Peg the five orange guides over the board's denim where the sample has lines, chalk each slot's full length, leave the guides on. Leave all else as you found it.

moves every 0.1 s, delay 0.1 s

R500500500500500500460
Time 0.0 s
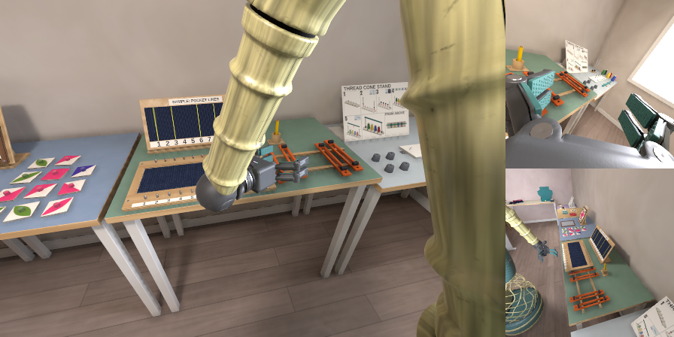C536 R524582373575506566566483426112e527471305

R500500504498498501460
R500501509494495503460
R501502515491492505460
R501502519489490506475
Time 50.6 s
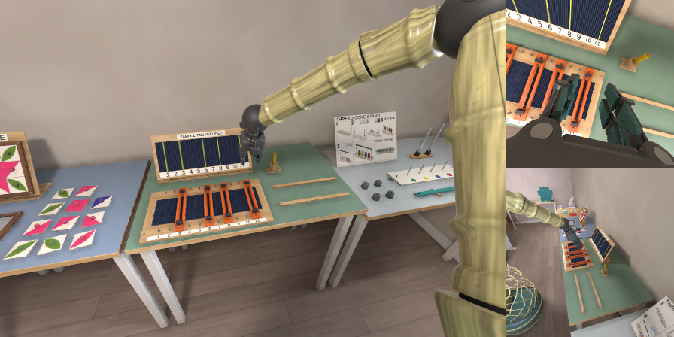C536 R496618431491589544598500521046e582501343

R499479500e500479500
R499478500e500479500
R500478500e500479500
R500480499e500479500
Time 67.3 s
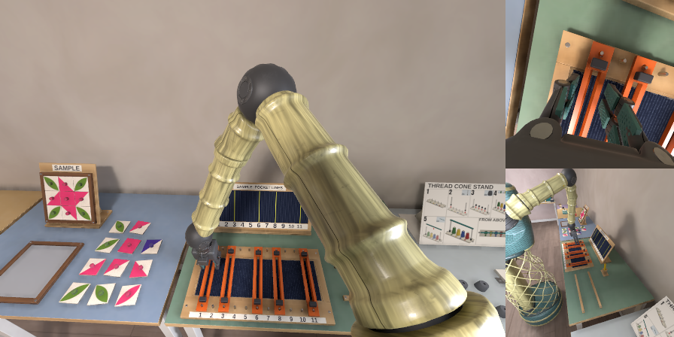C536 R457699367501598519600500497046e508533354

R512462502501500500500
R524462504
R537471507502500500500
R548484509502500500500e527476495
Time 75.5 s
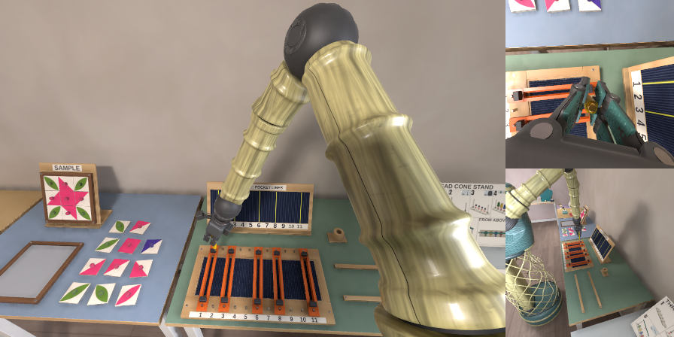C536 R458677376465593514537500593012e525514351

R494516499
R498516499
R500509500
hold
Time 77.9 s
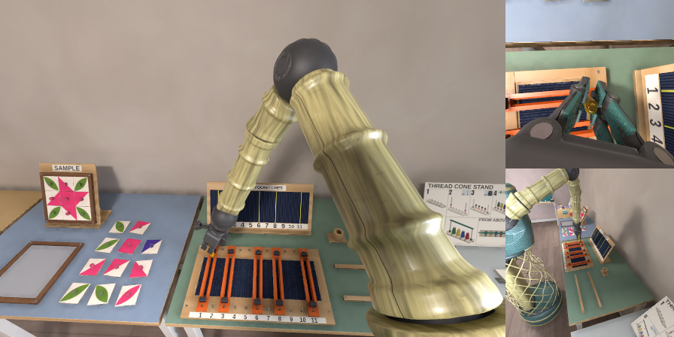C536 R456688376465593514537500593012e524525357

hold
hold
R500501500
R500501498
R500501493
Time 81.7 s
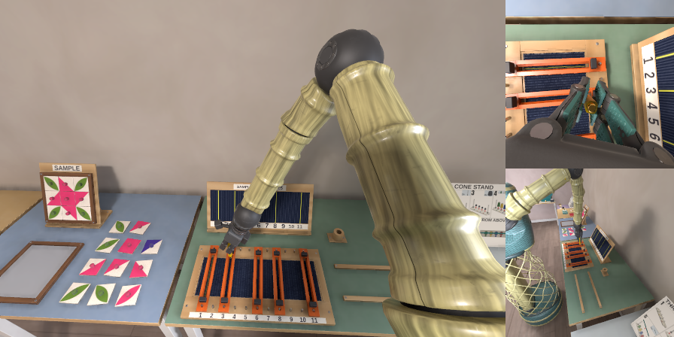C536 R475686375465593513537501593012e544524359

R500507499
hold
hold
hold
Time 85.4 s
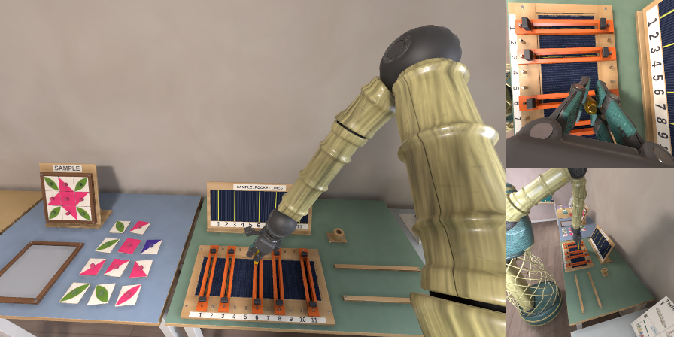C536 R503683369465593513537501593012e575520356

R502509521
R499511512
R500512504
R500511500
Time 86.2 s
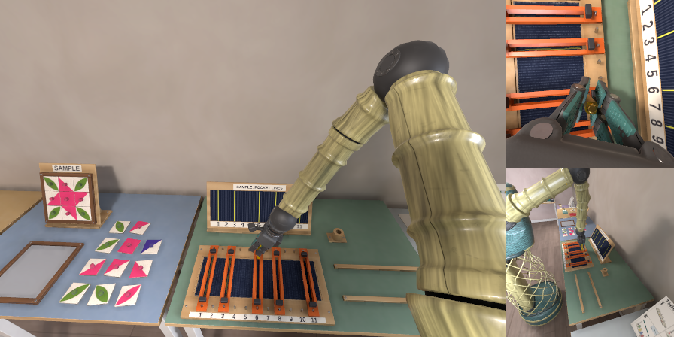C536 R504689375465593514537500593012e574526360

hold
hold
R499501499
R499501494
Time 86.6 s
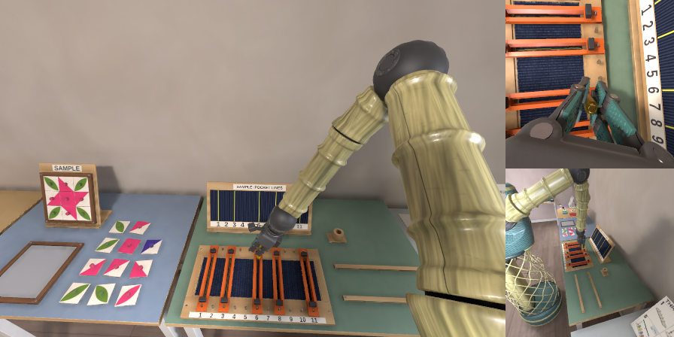C536 R504689375465593514537500593012e574526359

R499501489
R499501481
R498501475
R498501471
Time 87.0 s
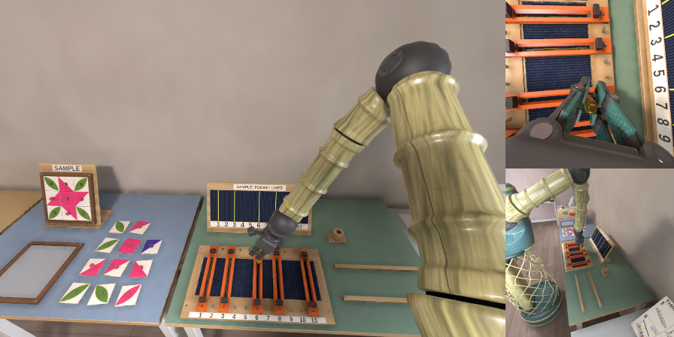C536 R504689367465593514537500593012e576527359

R498501470500500500500
R498501469
R498501469
R498501469
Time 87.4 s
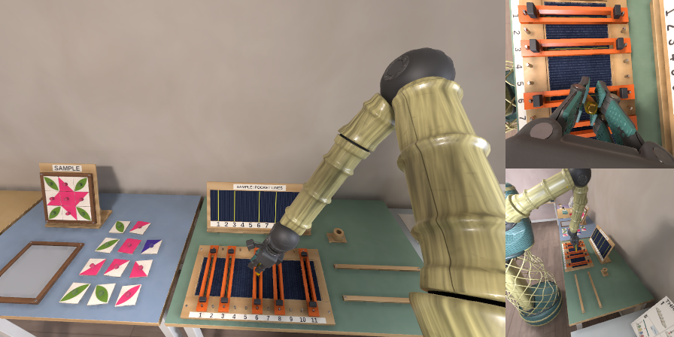C536 R504689355466593514537500593012e580530360

R498501469
R498501470
R499501473
R499501479
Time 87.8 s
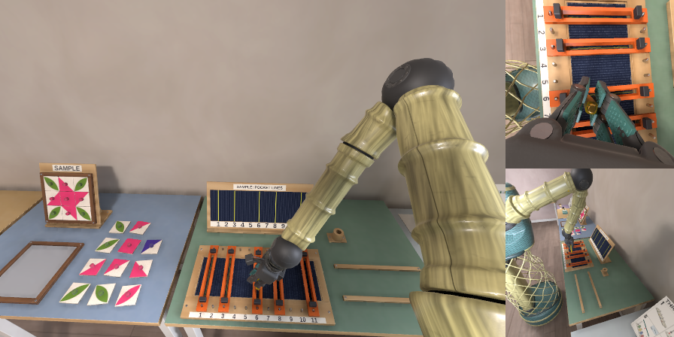C536 R503689343465593514537500593012e582533361

R499501485
R499502492
hold
R500501499
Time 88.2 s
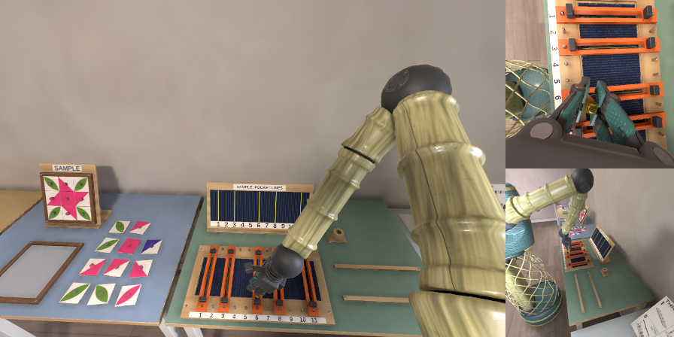C536 R503689338465593514537500593012e583536362

hold
hold
R500494501
R501487505
R506485516
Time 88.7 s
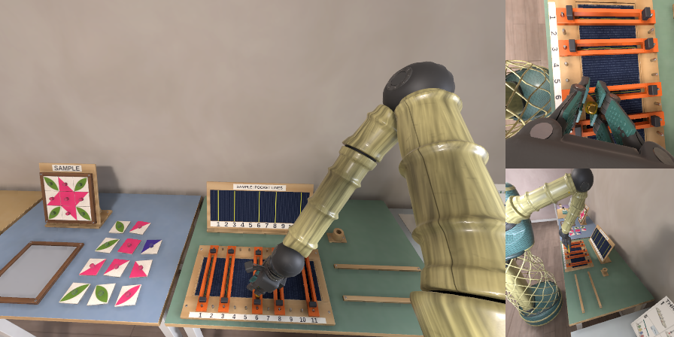C536 R503687338465593514537500593012e584535361

R514486528
R524491536500500499500
R531497540
R534499541500500499500
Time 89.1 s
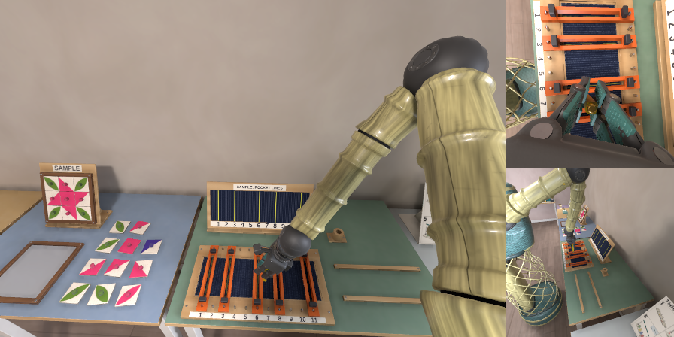C536 R513682354466593514537500593012e589522354

R532500541
R521502538500500498500
R511505534
R503509525
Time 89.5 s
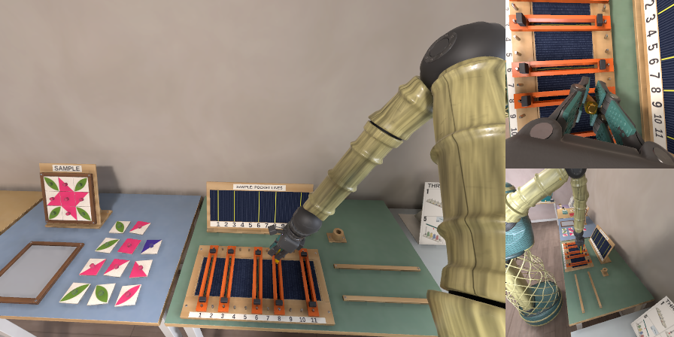C536 R523683371467593513537500593012e589519352

R501512514
R501512506
R500511501
R499507499
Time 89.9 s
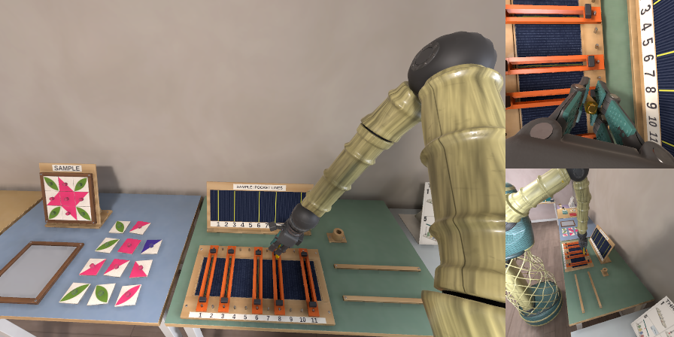C536 R523688375467594513537500593012e588524355

hold
R499501500
hold
hold
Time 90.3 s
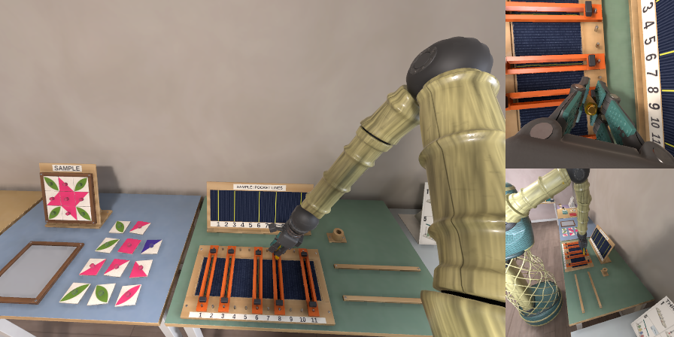C536 R523689375467594514537499593012e588524355

hold
R499501499
R499501495
R499501489
R499501481
R498501475
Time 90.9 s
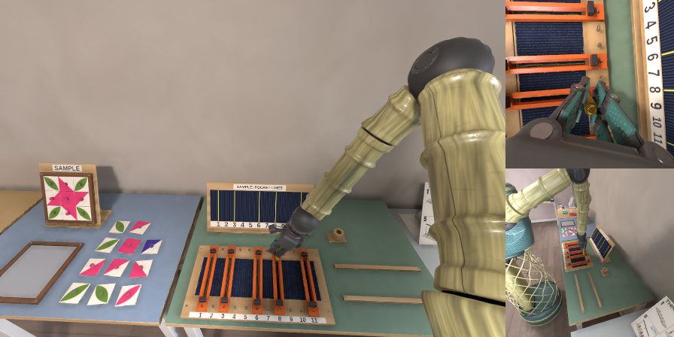C536 R523689373468594514537499593012e590524355

R498501471
R498501469
R498501468
R498501469
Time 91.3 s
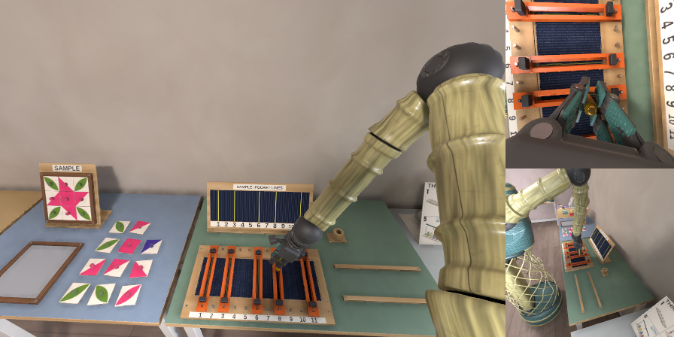C536 R523689359468594514537499593012e596528354

R498501469499500501500
R498501469
R498501470
R498501473
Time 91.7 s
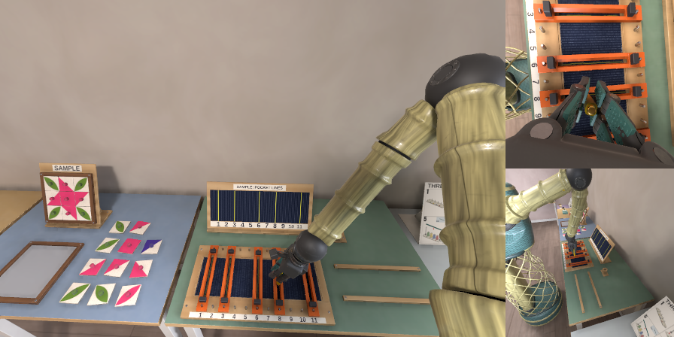C536 R523689346467594513537500593012e602532354

R498501479500500500500
R499501485
R499501492
hold
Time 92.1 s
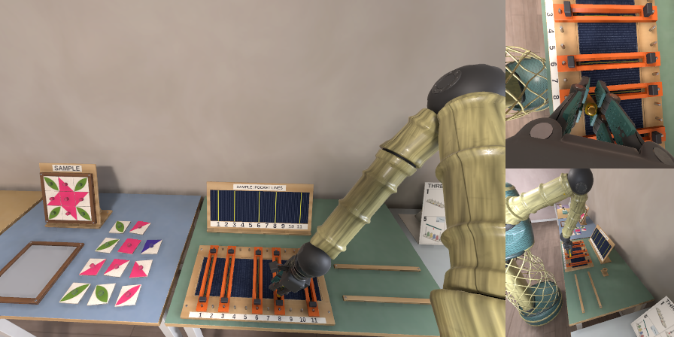C536 R522689338467594514537500593012e604535355

hold
R500502499
hold
hold
R499494501
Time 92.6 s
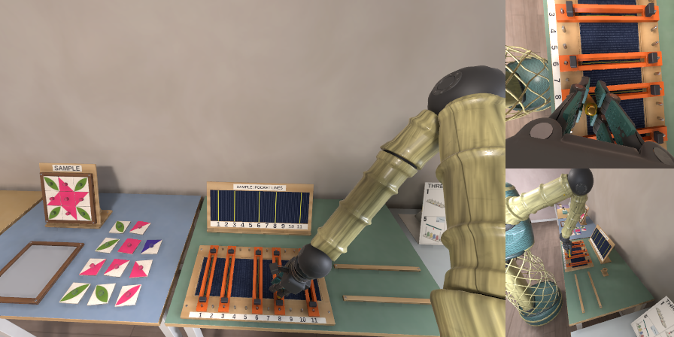C536 R522689338467593514537500593012e604535355

R501488504
R507486513
R515486522
R527491529500500499500
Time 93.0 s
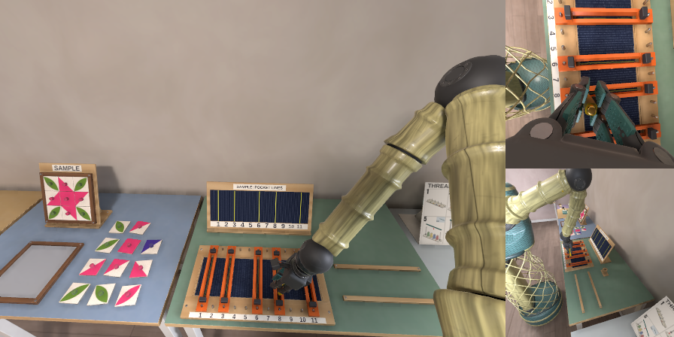C536 R525684342467593513537500593012e605526350

R535497531
R538500532499500499500
R538500531499500498500
R536499531
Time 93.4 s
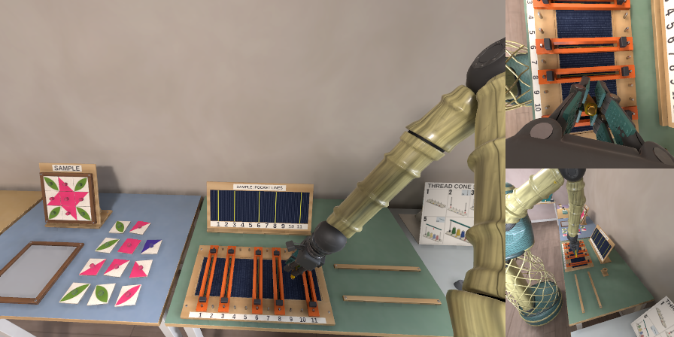C536 R540683356468594512537501593012e609518343

R533500531
R521503530
R509507528500500499500
R502510521
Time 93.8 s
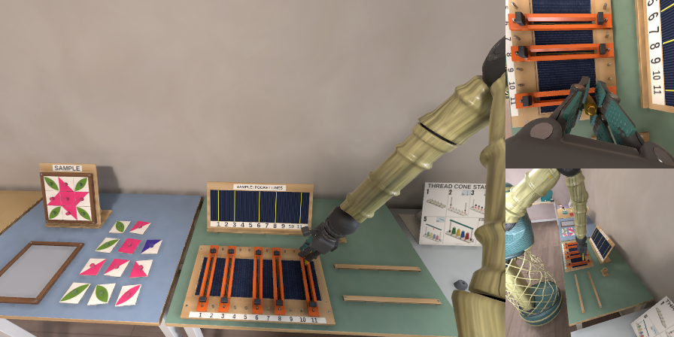C536 R551683369469594512537500593012e607517344

R499511512
R500511504
R500510500
R500506500
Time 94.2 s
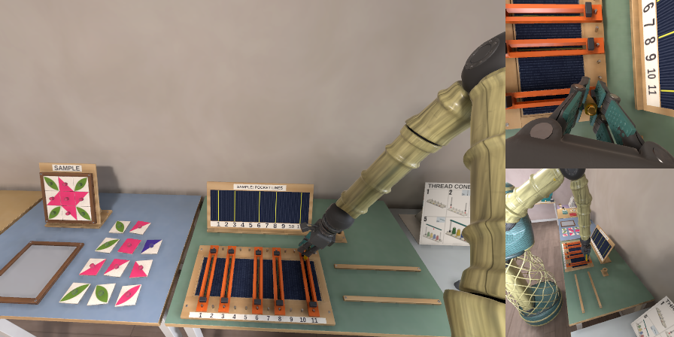C536 R552688374469594512537500593012e607521346

hold
hold
hold
hold
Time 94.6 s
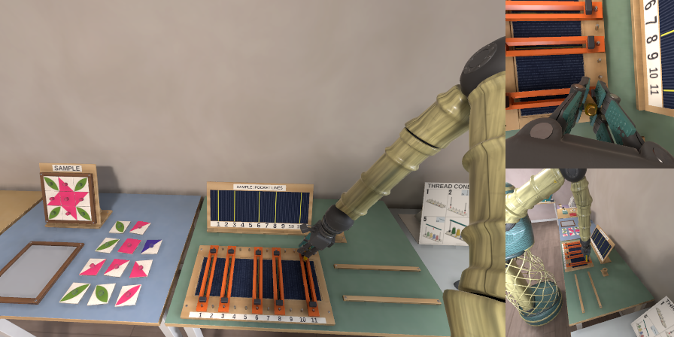C536 R552689374470594512537500593012e607522347

R499501497
R499501492
R499501485
R498501478
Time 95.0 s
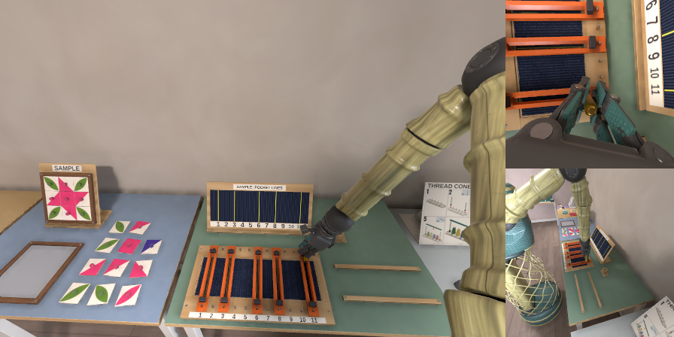C536 R552689372469594512537500593012e609522345

R498501473
R498501470
R498501469
R498501468
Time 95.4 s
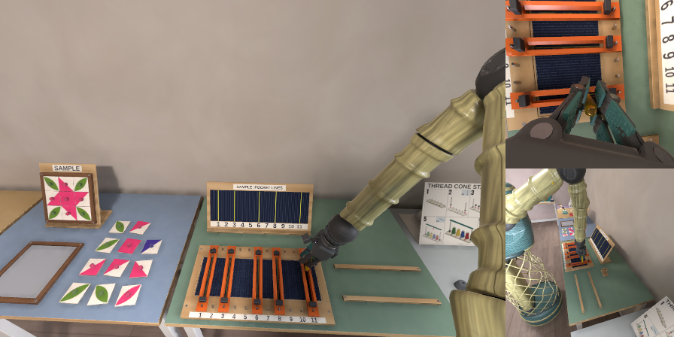C536 R552689360470594513537500593012e616524343

R498501468
R498501469
R498501470
R497501471
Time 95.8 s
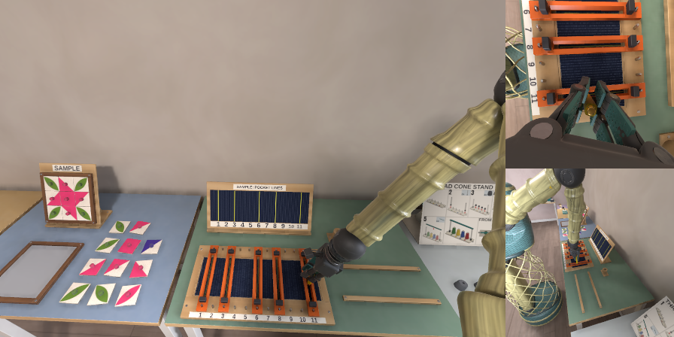C536 R551689347470594512537500593012e623527340

R497501475
R498501482
R499501489
hold
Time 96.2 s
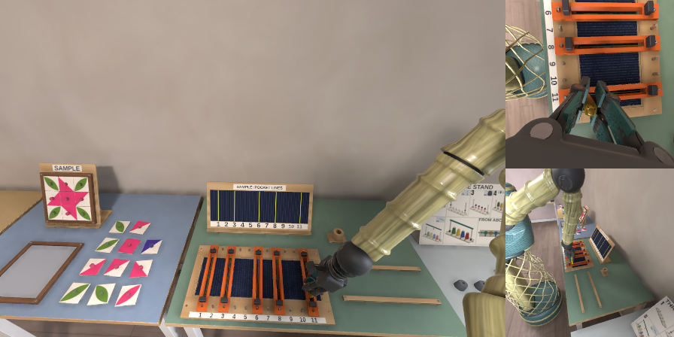C536 R551689338470594512537500593012e627530339

hold
hold
hold
hold
R500486500
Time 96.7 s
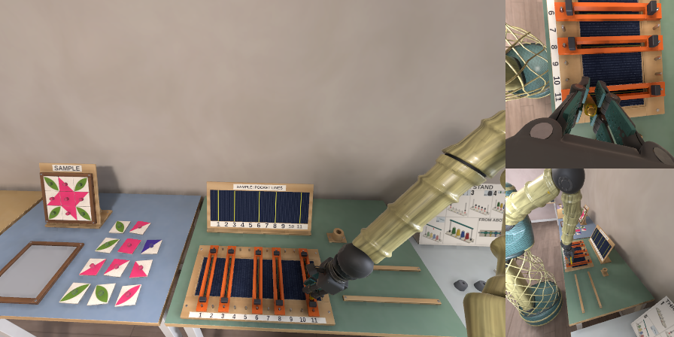C536 R551689337470594512537500593012e627530339

R500472500
R502462503500501500500
R505460508500503500500
R511473518499509500500
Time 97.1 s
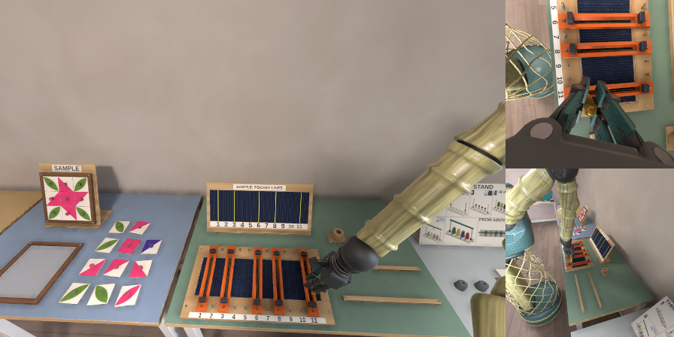C536 R552676338469594513538500592012e623512329

R518490527499516499500
R523500533499518499500
R524501535500518499500
R524500534500518499500
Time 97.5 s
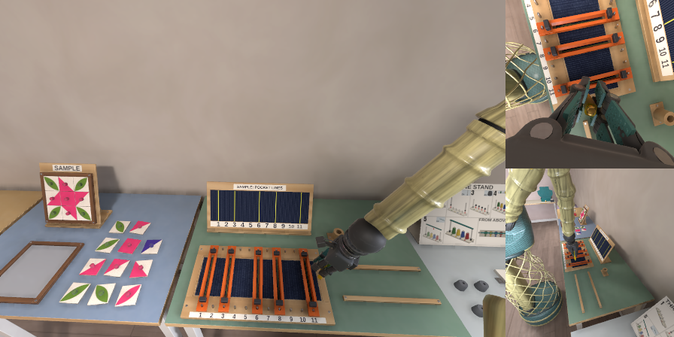C536 R560672350473595518558501581012e623507325

R524499534500519499500
R524499535500519499500
R524500536500518499500
R525500536500518499500
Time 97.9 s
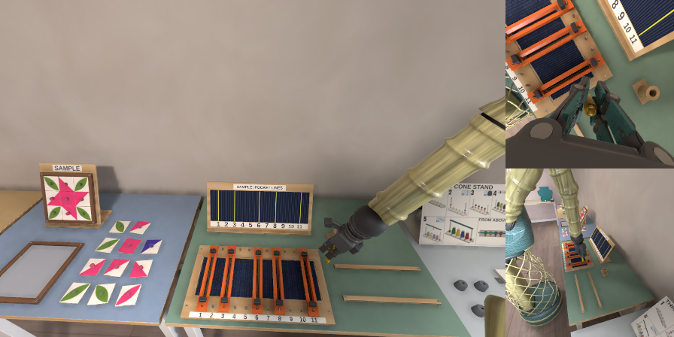C536 R571671366480595524579501562012e621506326

R525499535500519499500
R524499534500519499500
R524499535500518499500
R524499535500518499500
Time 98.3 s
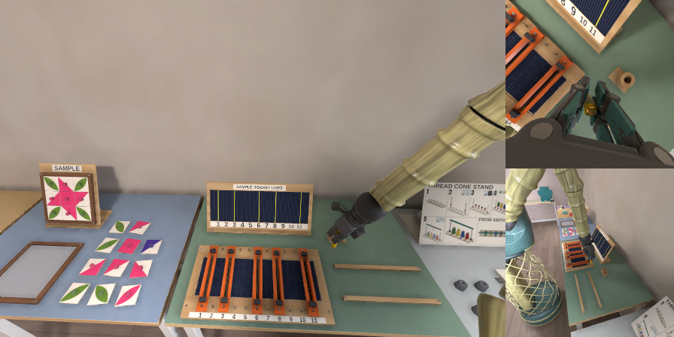C536 R582671382488595528593501537012e614505330

R525499535500519499500
R525500534500518499500
R523499532500517499500
R516500523500515499500
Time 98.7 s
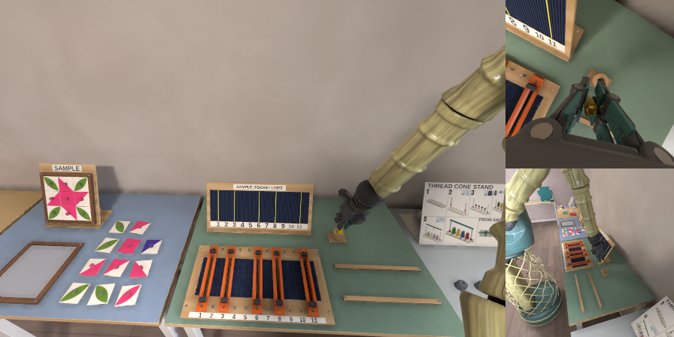C536 R593671397496595530599501510012e600504338

R509501514501511499500
R507505508501506500500
R507509507
R504513505500500500500
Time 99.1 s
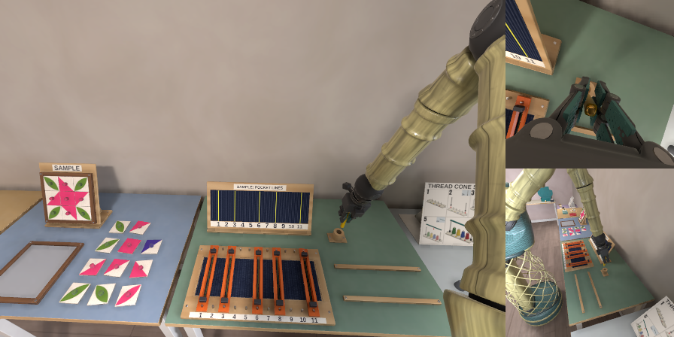C536 R597673404501595531600500496012e597507342

R500516502
R499517500
R500517499
R500519499e519519503
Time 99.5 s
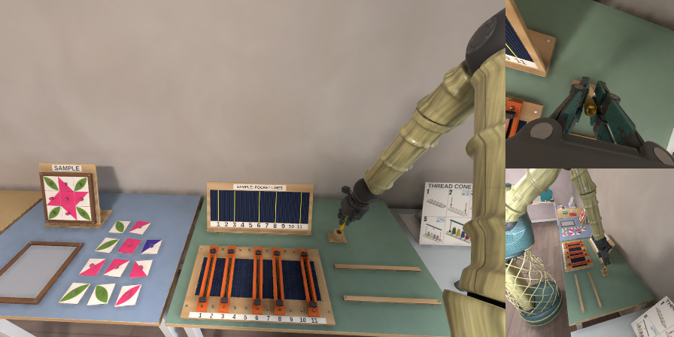C536 R598679404501595531600500496012e602512343

R500521500e518521504
R499519500
R501516499
R501509499
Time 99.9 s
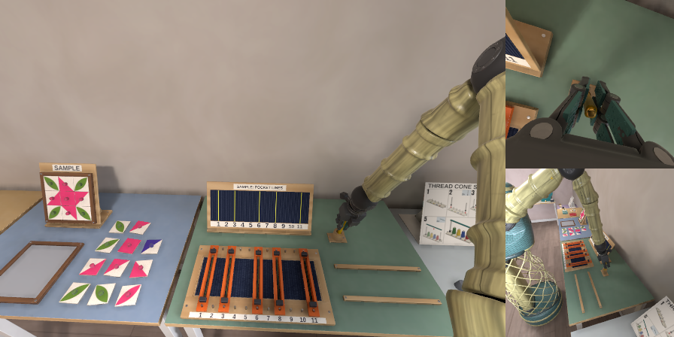C536 R598688405500595531600501497012e611522344

hold
hold
R499499500500500500500
hold
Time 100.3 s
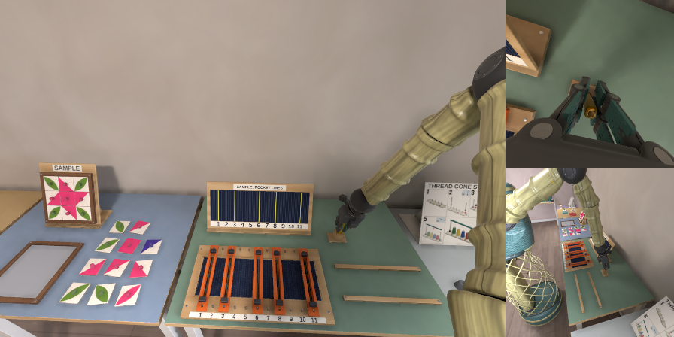C536 R598690405500595531600501497012e612523345

hold
hold
R500499499500500500533
hold
